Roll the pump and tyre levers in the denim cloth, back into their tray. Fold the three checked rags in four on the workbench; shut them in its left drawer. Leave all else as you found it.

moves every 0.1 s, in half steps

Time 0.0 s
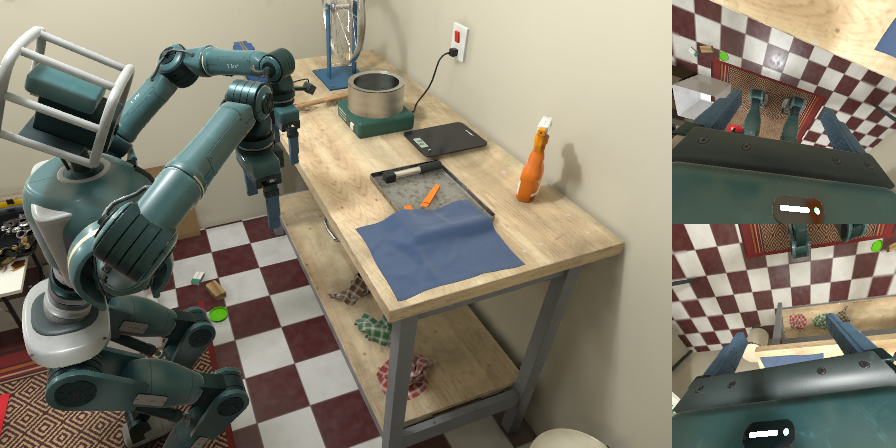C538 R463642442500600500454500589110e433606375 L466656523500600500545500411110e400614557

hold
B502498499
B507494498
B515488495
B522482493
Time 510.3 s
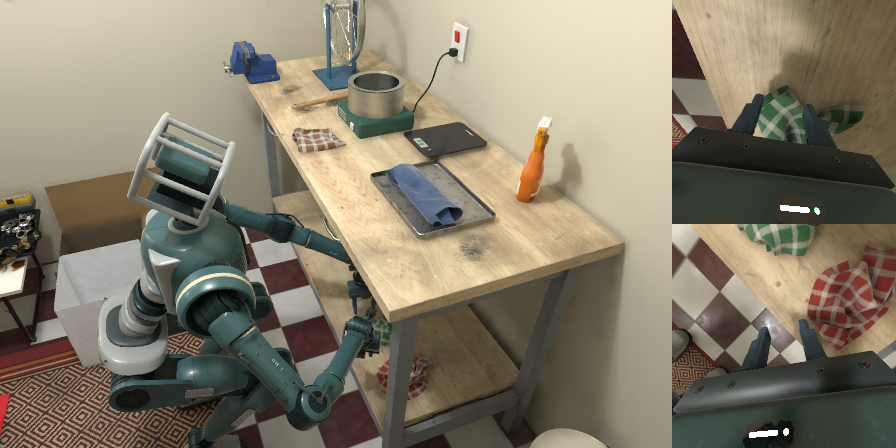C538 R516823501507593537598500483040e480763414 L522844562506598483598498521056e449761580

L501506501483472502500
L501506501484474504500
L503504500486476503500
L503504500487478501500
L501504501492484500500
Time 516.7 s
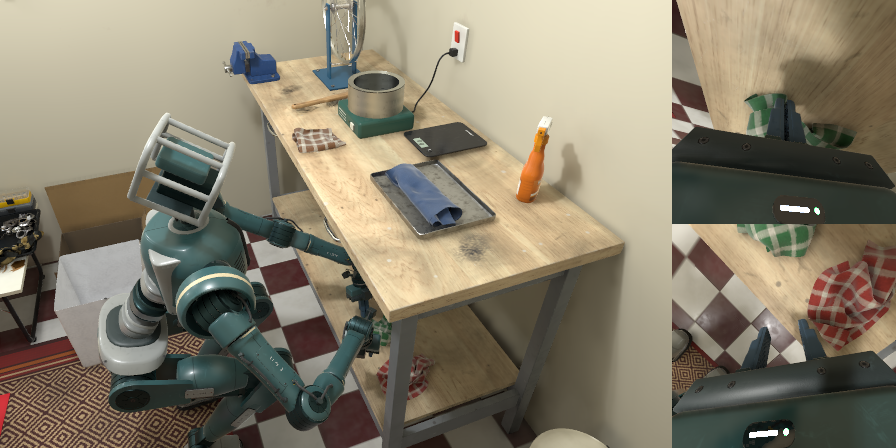C538 R516824501507593537598500483040e480763414 L522850562510595471589505545002e449763577

L494484500499500496500
L493480498499500496500
L493480498499500496500
L494480500499500496500
L493478498499500496500
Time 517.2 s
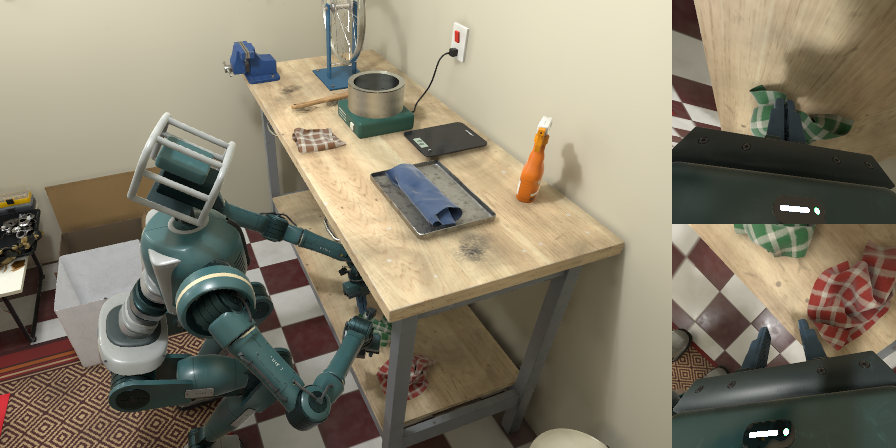C538 R516824501507593537598500483040e480763414 L520844562514594470589501546002e442766588

L492478497
L490478498499500499500
L492476500496500498500
L490478501
L492480500497500500500
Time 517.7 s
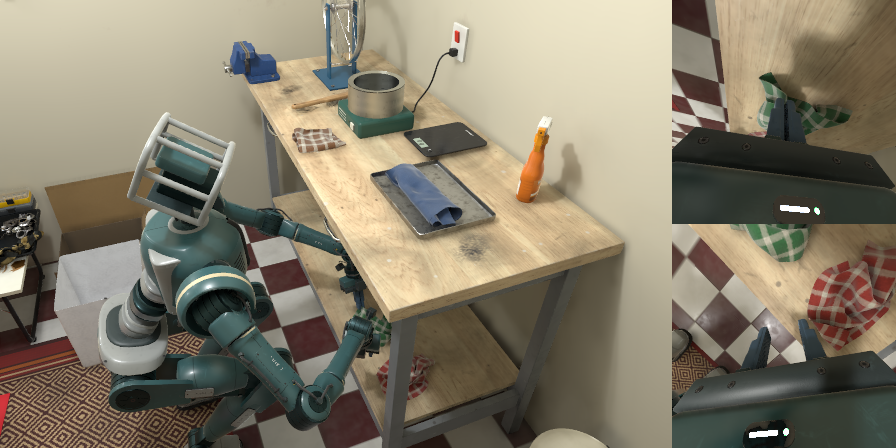C538 R516824501507593537598500483040e480763414 L518838562516593468589500546002e438765595

L494486500
L497492500499500499500
hold
hold
hold
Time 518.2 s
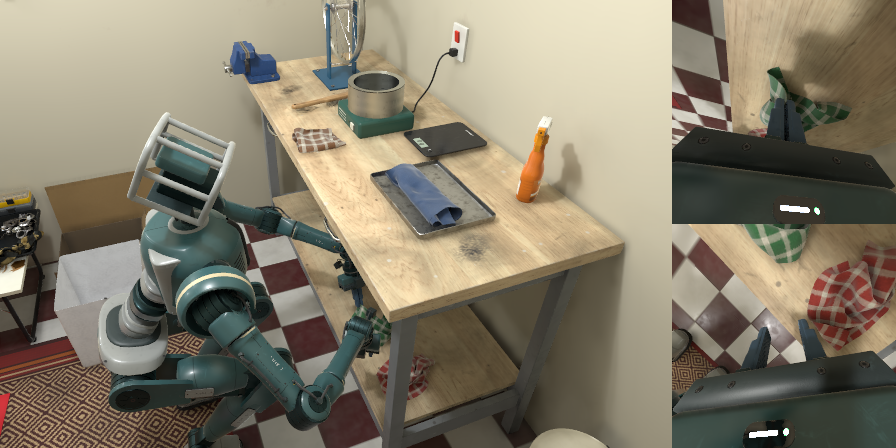C538 R516823501507593537598500483040e480763414 L517836562517593467589500546002e437765597

hold
hold
hold
R498502504501500501500
R497506511503500500500
R495512521507502499500
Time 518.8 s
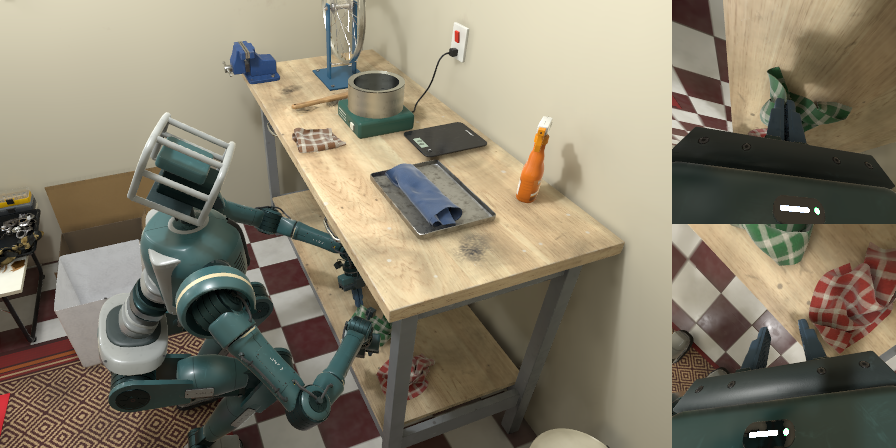C538 R515824503507592538598500482040e480763414 L517836562517593467589500546002e437765597

R492516530509502497500
R489520538511502497500
R489522541514504497500
R491524542513504496500
R489524544513504496500
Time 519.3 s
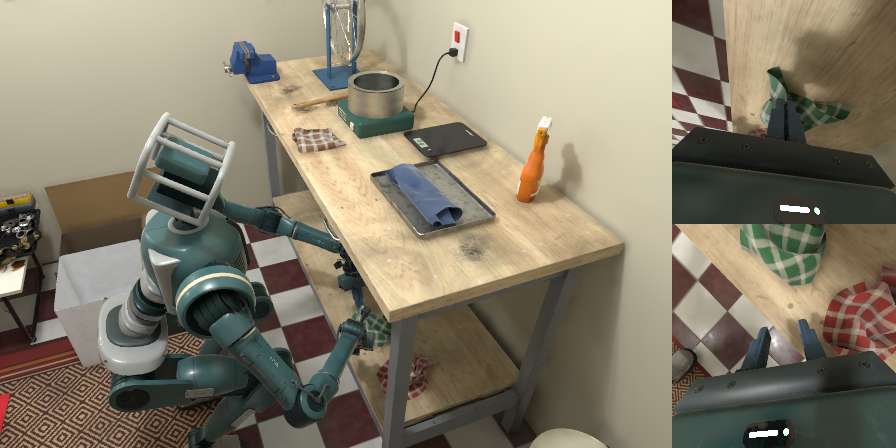C538 R513830513510588547598500480040e478769419 L517836562517593467589500546002e437765597

R489522544514504497500
R491522542514504497500
R489522544513504496500
R489522544511502497500
R491520539511502497500
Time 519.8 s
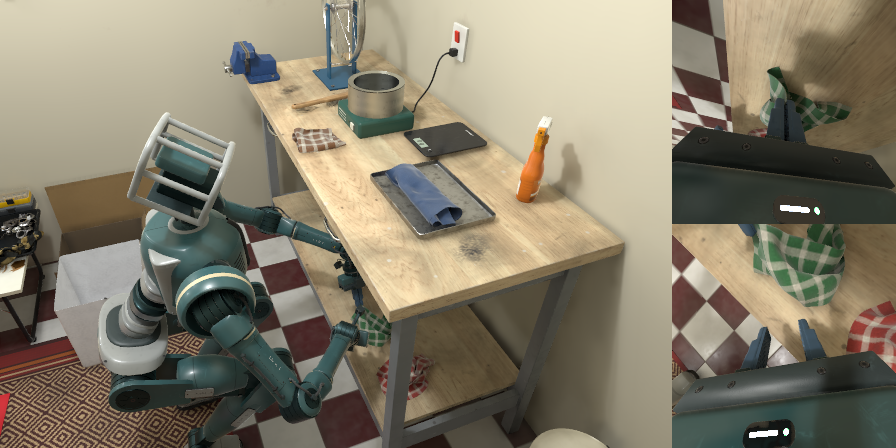C538 R510836526514580558597500476040e474776426 L517836562517593467589500546002e437765597

R492516532511504497500
R494512523509502497500
R497506514504500499500
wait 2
R500500500
hold
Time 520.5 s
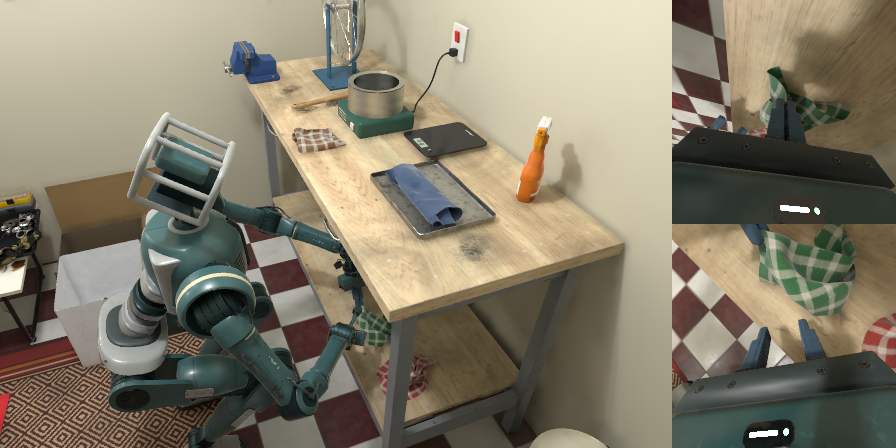C538 R509839530516577562597500475040e472779429 L517836562517593467589500546002e437765597

L500500500500500500510
L500500500500500500506
hold
hold
L500500500500502500497
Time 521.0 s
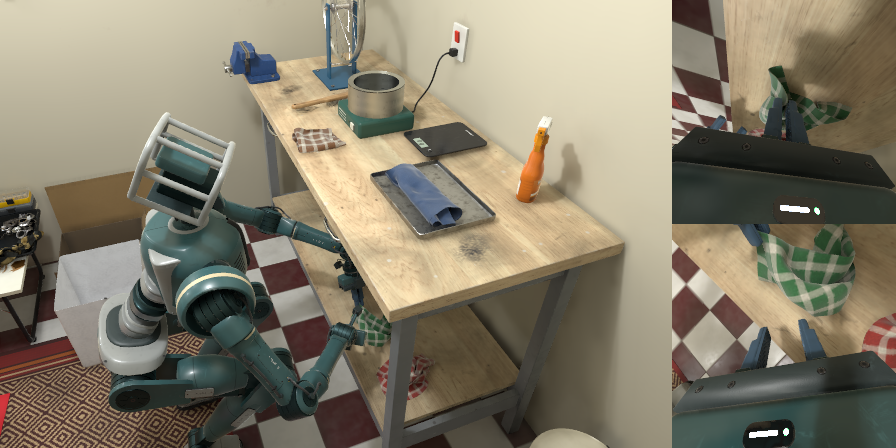C538 R509839531516577562597500475040e472779429 L517836562517593467589500546003e437765597

hold
L500500500500500500506
hold
L500500500
L500500500500500500497
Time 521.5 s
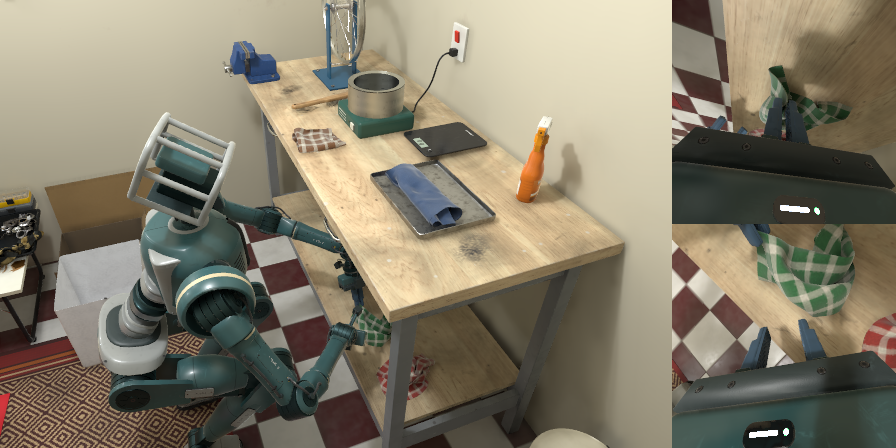C538 R509839531516577562597500475040e472779429 L517836562517593467589500545006e437765597

hold
L500500500500500500505
hold
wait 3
L500500500500500500497
hold
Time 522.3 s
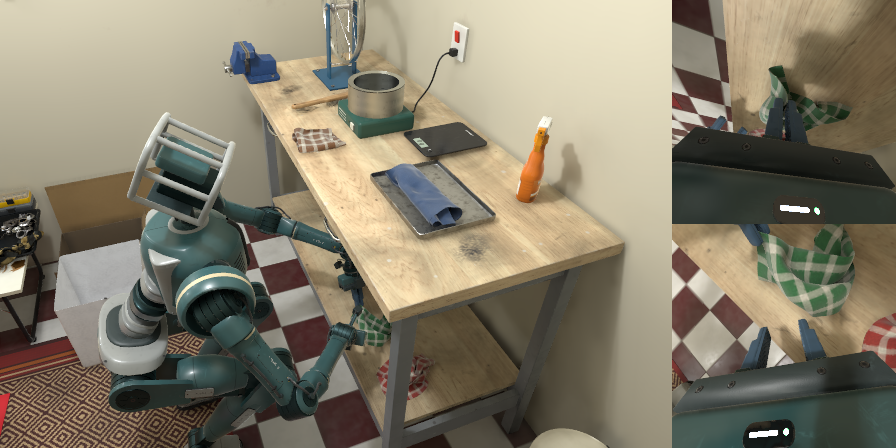C538 R509839531516577562597500475040e472779429 L517836562517593467589500545006e437765597

hold
hold
hold
hold
L500500500500500500505
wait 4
L499496501
L497494503
L497490506497500500500
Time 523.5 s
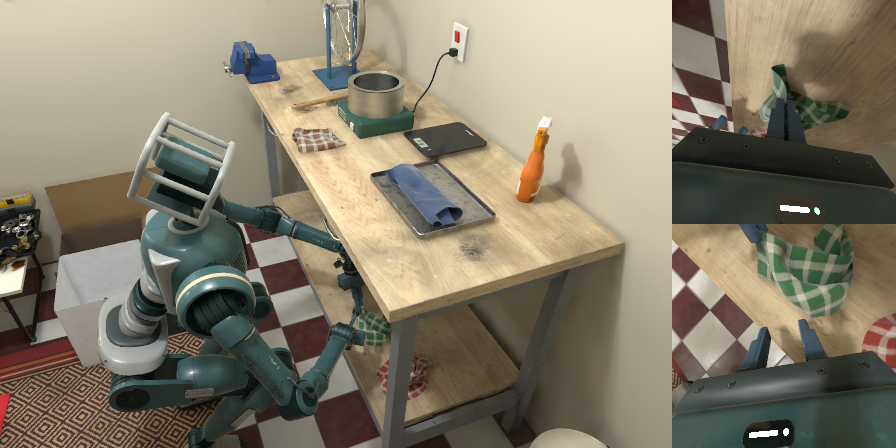C538 R509839531516577562597500475040e472779429 L517835562517593467589500545002e436765597

L494484508
L491482511497500497500
L493482510497500497500
L493482510497500500500
L494482508497500500500
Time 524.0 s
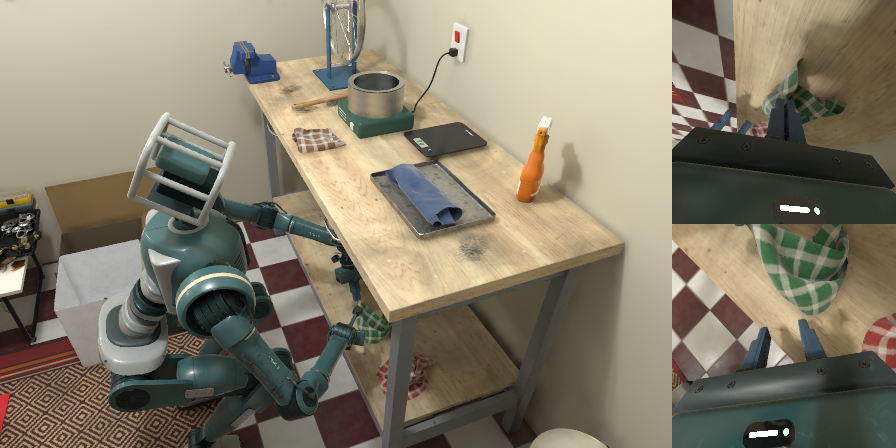C538 R509839531516577562597500475040e472779429 L515830564518592465589500545002e433764602

L496488507497500500500
L496494504
L499498501
hold
hold
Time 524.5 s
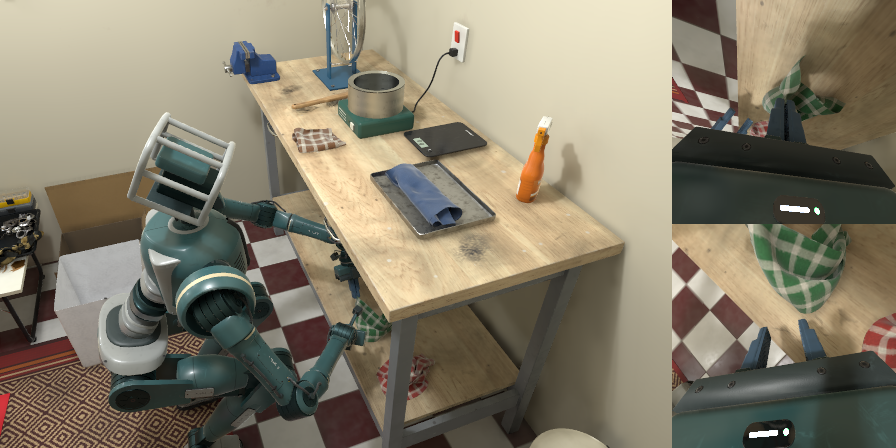C538 R509839531516577562597500475040e472779429 L514829566518591464589501545002e432764603

hold
hold
R499500496 L500498497500502500500
R499498487 L500498494503504500500
R498494474497500500500 L500496489504506502500
R496492465 L500496483506510500500
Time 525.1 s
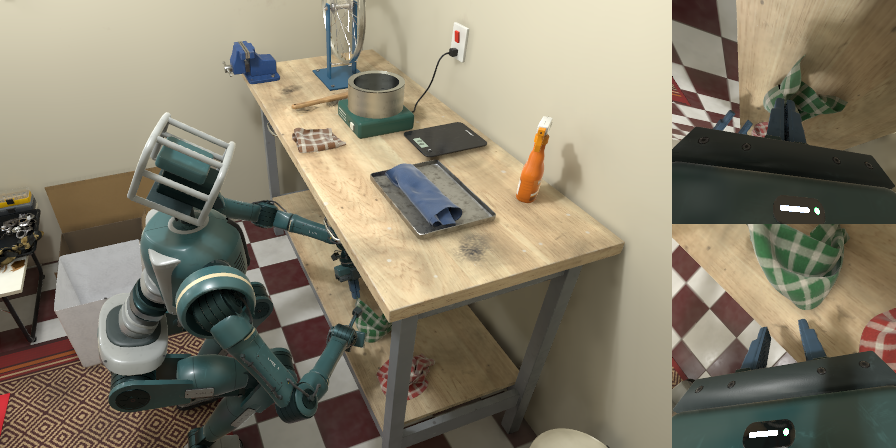C538 R508838529516577562597500475040e472778426 L514828565517592464590500544002e433763603

R495490457496498501500 L502494479507512502500
R495488452496498501500e505476459 L500494477508514503500
R495486449496498501500 L500494477508514503500
R494488450496498501500 L500494477508514503500
R494490450494498500500 L500496477507514502500
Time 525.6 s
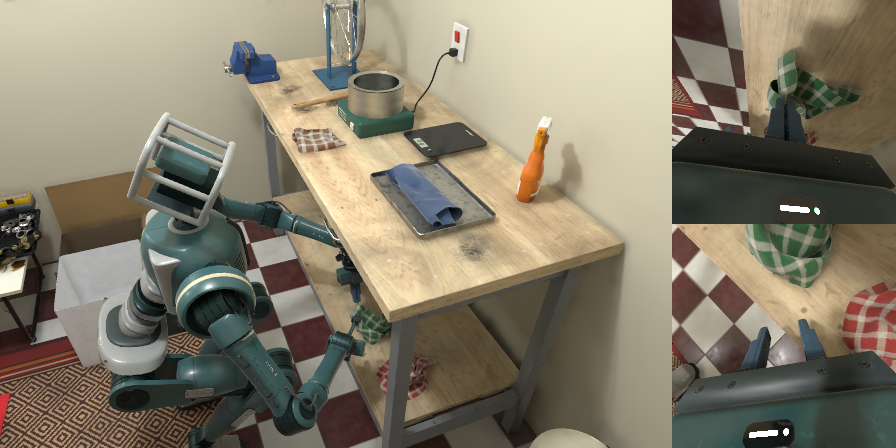C538 R507835515514580559597500477040e472772415 L514827558510595470595499531002e438761599

R495488452494496500500 L502496476507514502500
R495488452496496501500 L500496477508514503500
R495490452496498501500 L500496477508514503500
R495492455496500501500 L501500475510514502500
R495494457496500501500 L501502469510516502500
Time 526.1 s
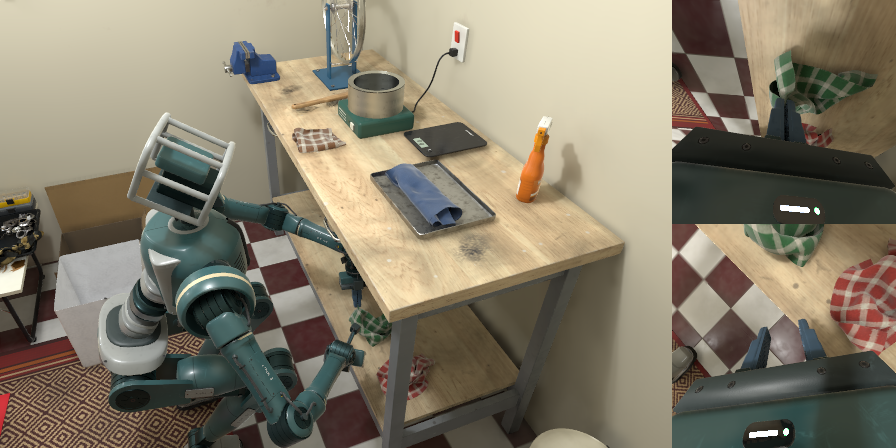C538 R505832501513582555598499479040e470765405 L514826552505597477598499518002e443760594

R495494463496498501500 L499504465511516500500
R495496466496500501500 L498508463514516500500
R496498467496500501500 L499510465514518500500
R496498467496500501500 L499510465514518500500
R496498470496500501500 L498512463514518500500
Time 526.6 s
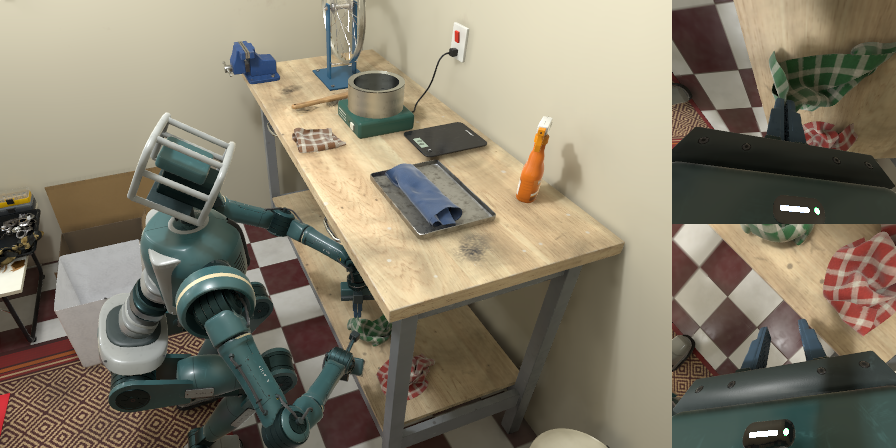C538 R504831492512585552598500479040e468759398 L514828543502599487600499503002e449759585

R498498469496500501500 L498512463513516499500
R498498469 L499510465511516500500
R496498476497500500500 L499508470510514502500
R498498483 L499506479508510500500
R499498490499500501500 L500504489504506499500
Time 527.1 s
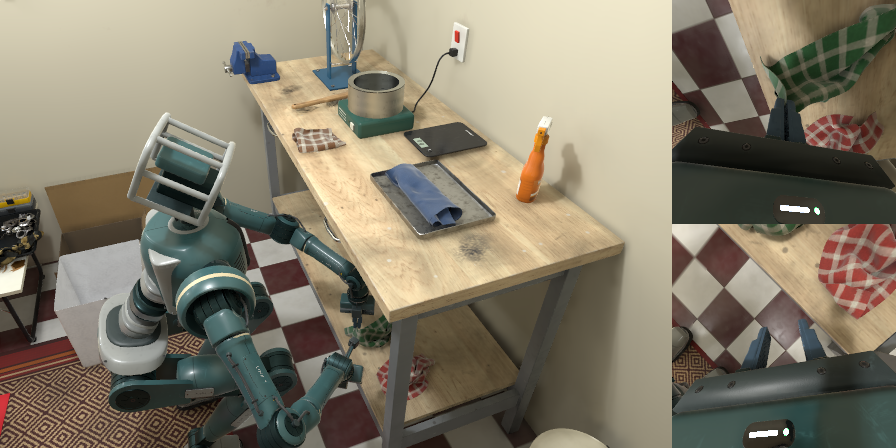C538 R503830484511586549598499479040e467755394 L514831533500600499599499488002e453758575

R500500494 L500502494
hold
hold
hold
L500502497501502501500
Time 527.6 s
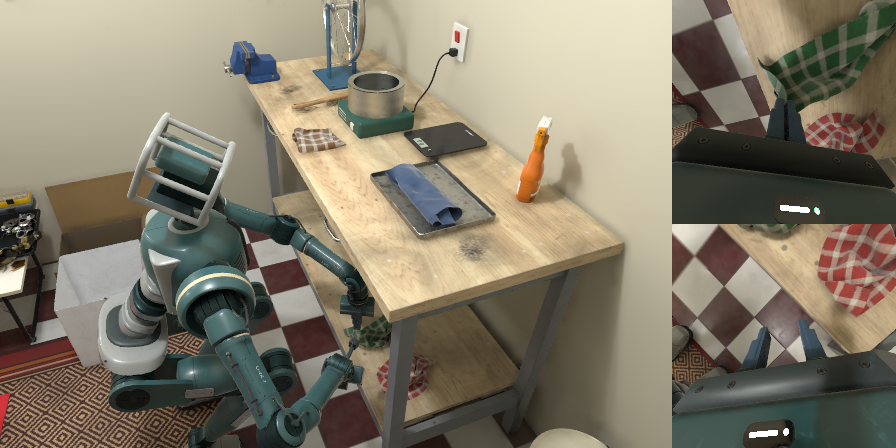C538 R503830484511586549598500479040e467754394 L514831532501600500599499486002e453758574

L502506493
L502510487500502500500
L500516483500504500500
L502520476500506500500
L502522473500506500500
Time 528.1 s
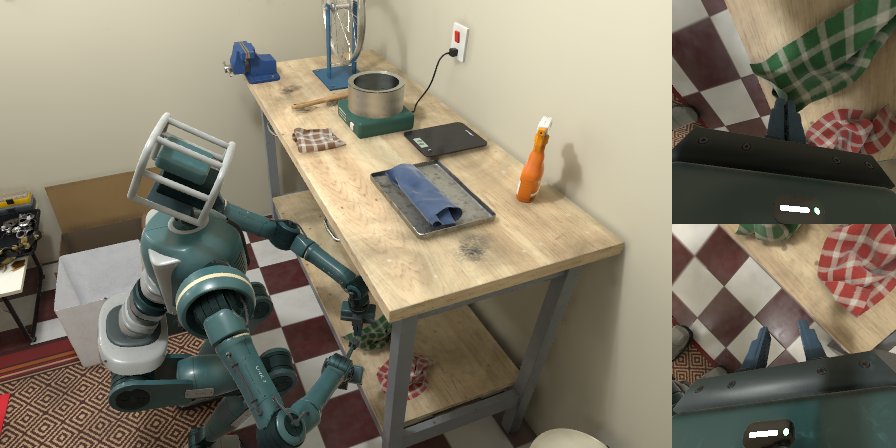C538 R503830484511586549598500479040e467754394 L514835527500600500599500483002e454759568

L501522475500506500500
L502522476500506500500
L503522477
L503520480499502501500
L502520482497500500500
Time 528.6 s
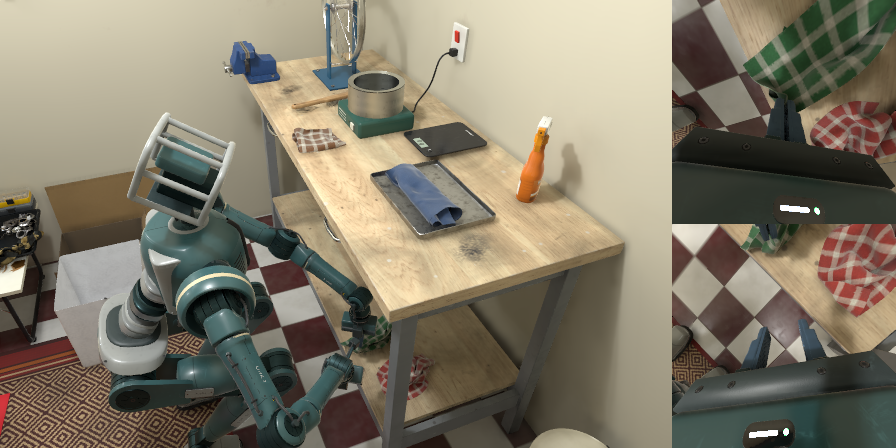C538 R503830484511586549598500479040e467754394 L515841522499600500598501479002e454760558

L502520482497500500500
L503518483497500500500
L502514487497500500500
L500510492
L502506493
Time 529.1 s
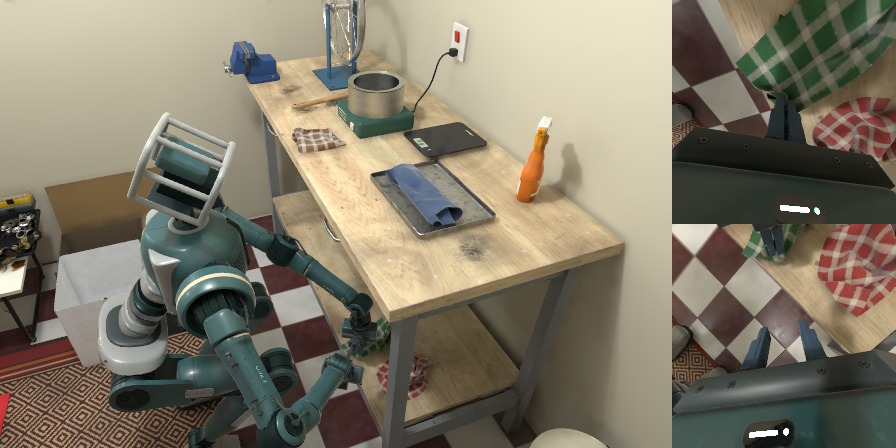C538 R503830484511586549598500479040e467754394 L515845518499600497598500480002e454760550

hold
hold
hold
L499500501499500501535
hold
hold
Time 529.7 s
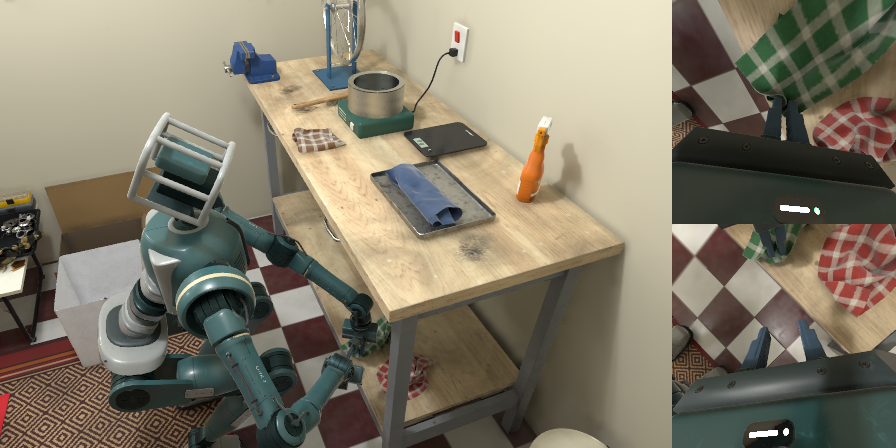C538 R503830484511586549598500479040e467754394 L515845518499600497598501480013e454759548

L500498500
L500496500499500499500
hold
hold
hold
hold
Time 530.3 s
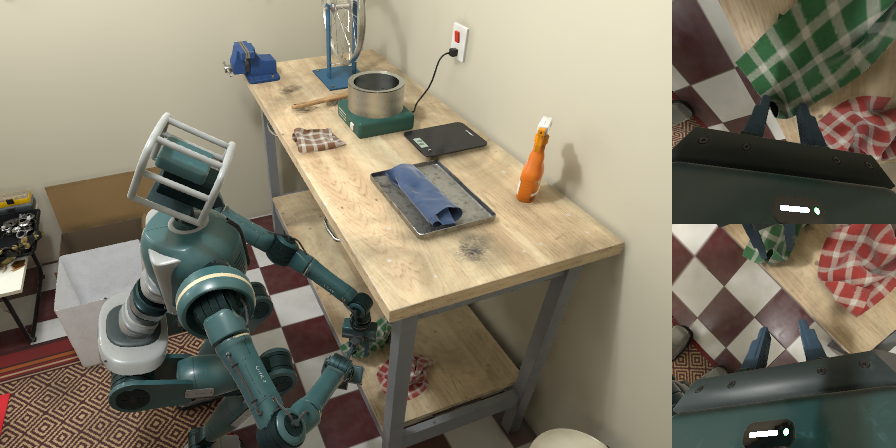C538 R503830484511586549598500479040e467754394 L515845518499600496598500480037e454760550

L500494500500498500500
L499486501497496500500
L500474503496492501500
L500464503493486501500
L496462507490480501500
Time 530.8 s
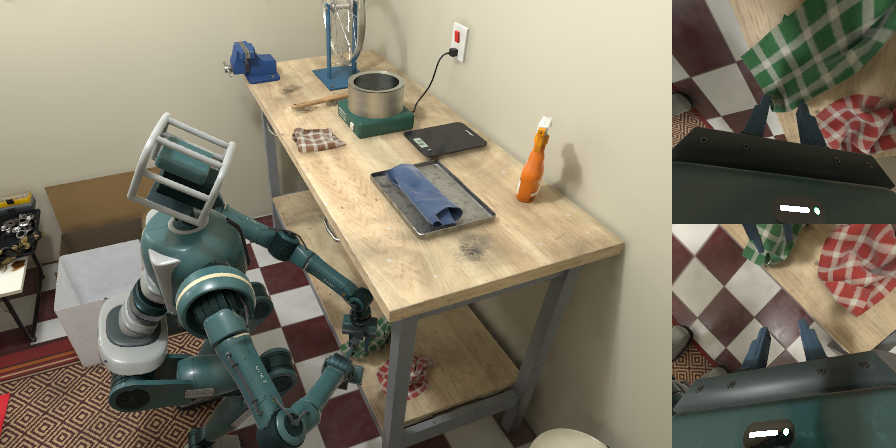C538 R503830484511586549598500479040e467754394 L515839518499600493599500486037e454760558

L494464517489478500500
L494472523487476498500e483514563
L491480528487472498500
L491486534487470498500
L494486534487472498500
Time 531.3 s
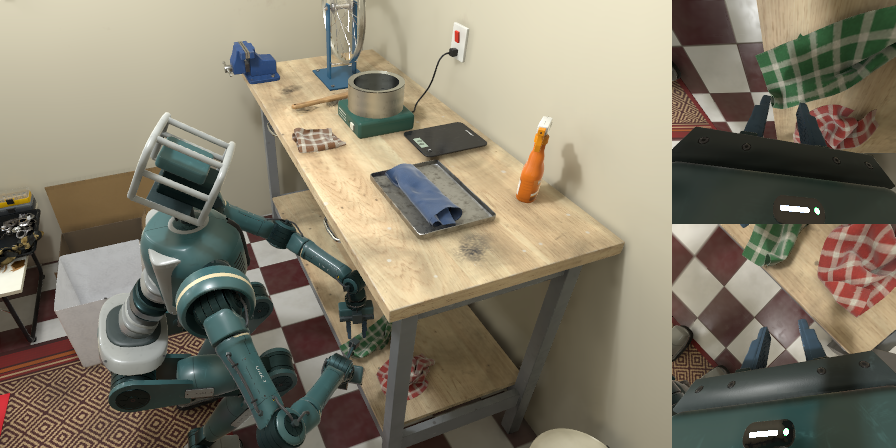C538 R503830484511586549598500479040e467754394 L513832525504598482599498511037e449763576

L492486532486472497500
L491486534486472497500
L492486535487472498500
L494488534487472498500
L494488531489474497500
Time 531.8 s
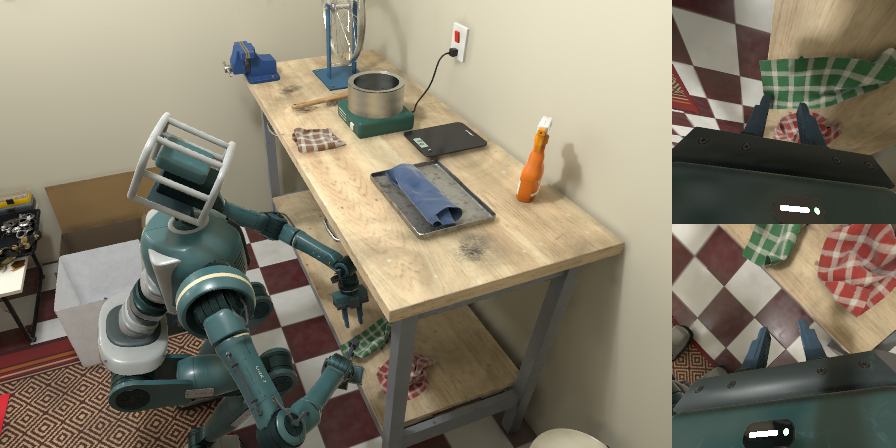C538 R503830484511586549598500479040e467754394 L511828534513595472593499538037e441766590

L494488528490478498500
L497492520493484498500
L498496513496490498500
L498498504497496500500
hold
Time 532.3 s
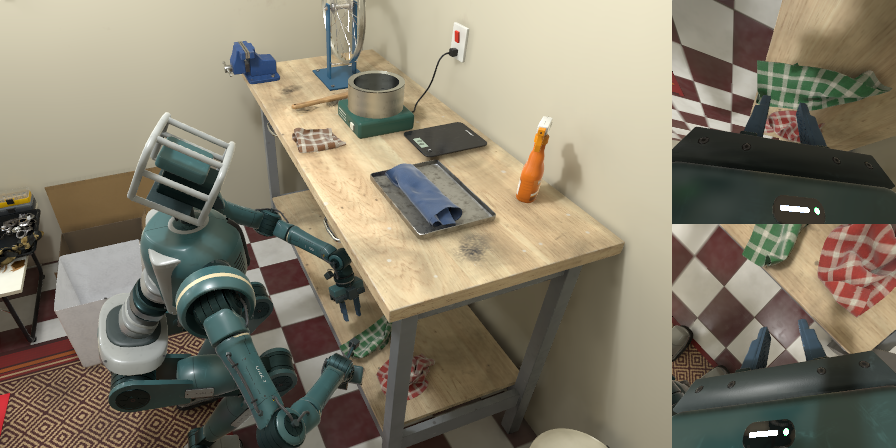C538 R503830484511586549598500479040e467754394 L510826539519593468587500550037e436767596

hold
R499500501499502501497 L500502506
R501500504499508501500 L497502514
R503500511497516503500 L495500524
R501502516494522506500 L492500532
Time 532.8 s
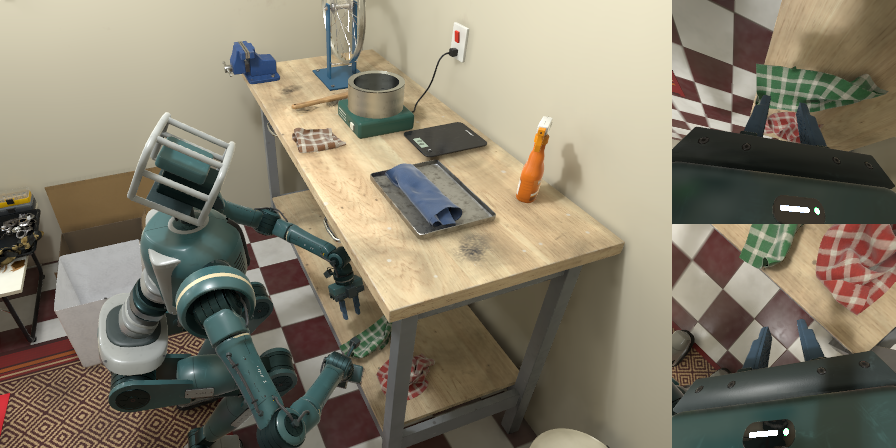C538 R504830485512587547596501473037e467756395 L509826542518593468587500550037e435767598

R502502517493528507500 L491502542
R502502517493530507500 L489504546
R500504520493530507500 L488502548
R500502520493532507500 L489502549
R501502521493532507500 L491502548
